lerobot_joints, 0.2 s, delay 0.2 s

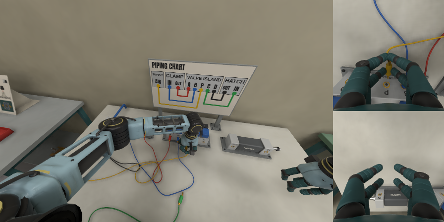R joints 86 102 -92 125 -93 84 113, 332 -421 157, 0 0 -100, 0 100 0, 22, tips 19 -19 131, 19 19 131, -19 19 131, -19 -19 131. L joints 67 6 -86 75 68 -87 -13, 456 -39 54, -1 1 -100, -14 99 1, 0, tips 19 4 130, 19 -6 131, -19 -11 130, -19 12 130. Torso joints 773. Base. Head 11 43. Camera 135 12 628, 72 14 -68, 19 -98 0
{"right_j1.pos": 85.7, "right_j2.pos": 102.1, "right_j3.pos": -92.4, "right_j4.pos": 124.9, "right_j5.pos": -93.1, "right_j6.pos": 84.1, "right_j7.pos": 112.9, "right_grip.pos": 20, "right_thumb_x.pos": 18.6, "right_thumb_y.pos": -19.4, "right_thumb_z.pos": 131.0, "right_index_x.pos": 18.6, "right_index_y.pos": 19.1, "right_index_z.pos": 131.2, "right_middle_x.pos": -18.6, "right_middle_y.pos": 19.1, "right_middle_z.pos": 131.2, "right_ring_x.pos": -18.6, "right_ring_y.pos": -19.1, "right_ring_z.pos": 131.2, "left_j1.pos": 67.4, "left_j2.pos": 5.7, "left_j3.pos": -86.0, "left_j4.pos": 75.4, "left_j5.pos": 68.0, "left_j6.pos": -86.6, "left_j7.pos": -12.5, "left_grip.pos": 0, "left_thumb_x.pos": 18.7, "left_thumb_y.pos": 4.1, "left_thumb_z.pos": 130.3, "left_index_x.pos": 18.6, "left_index_y.pos": -6.3, "left_index_z.pos": 130.8, "left_middle_x.pos": -18.6, "left_middle_y.pos": -11.1, "left_middle_z.pos": 130.2, "left_ring_x.pos": -18.6, "left_ring_y.pos": 12.0, "left_ring_z.pos": 130.1, "t1.pos": 773.0, "forward.pos": 0.0, "left.pos": 0.0, "turn_left.pos": 0.0, "pan.pos": 10.9, "tilt.pos": 43.0}

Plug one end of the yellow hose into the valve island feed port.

{"right_j1.pos": 85.7, "right_j2.pos": 102.2, "right_j3.pos": -92.4, "right_j4.pos": 124.8, "right_j5.pos": -93.1, "right_j6.pos": 84.1, "right_j7.pos": 112.8, "right_grip.pos": 20, "right_thumb_x.pos": 18.6, "right_thumb_y.pos": -20.2, "right_thumb_z.pos": 131.2, "right_index_x.pos": 18.6, "right_index_y.pos": 19.5, "right_index_z.pos": 131.3, "right_middle_x.pos": -18.6, "right_middle_y.pos": 19.5, "right_middle_z.pos": 131.3, "right_ring_x.pos": -18.6, "right_ring_y.pos": -19.5, "right_ring_z.pos": 131.3, "left_j1.pos": 67.5, "left_j2.pos": 5.6, "left_j3.pos": -85.8, "left_j4.pos": 74.3, "left_j5.pos": 67.7, "left_j6.pos": -85.8, "left_j7.pos": -13.5, "left_grip.pos": 0, "left_thumb_x.pos": 18.6, "left_thumb_y.pos": -20.6, "left_thumb_z.pos": 113.6, "left_index_x.pos": 18.6, "left_index_y.pos": 30.8, "left_index_z.pos": 101.9, "left_middle_x.pos": -18.6, "left_middle_y.pos": 24.6, "left_middle_z.pos": 105.4, "left_ring_x.pos": -18.6, "left_ring_y.pos": -23.8, "left_ring_z.pos": 105.3, "t1.pos": 773.0, "forward.pos": 0.1, "left.pos": 0.0, "turn_left.pos": 0.0, "pan.pos": 10.9, "tilt.pos": 43.0}
